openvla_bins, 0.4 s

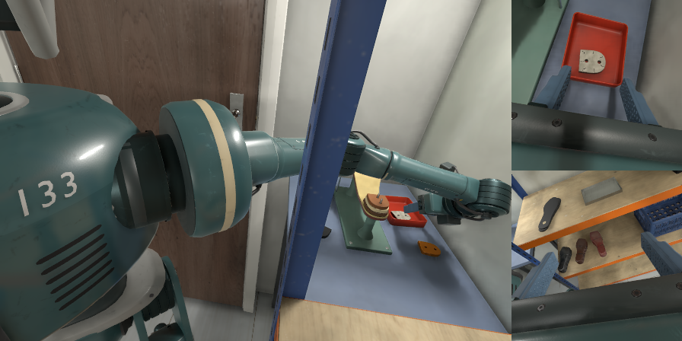R -359 141 -87, 84 53 7, -25 52 -82, 110. L 460 111 708, -2 27 96, 100 10 0, 65. Base. Camera 496, 7 -86 -50

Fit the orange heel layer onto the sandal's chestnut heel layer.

128 128 128 128 128 128 255 132 160 82 111 154 147 152 128 128 128
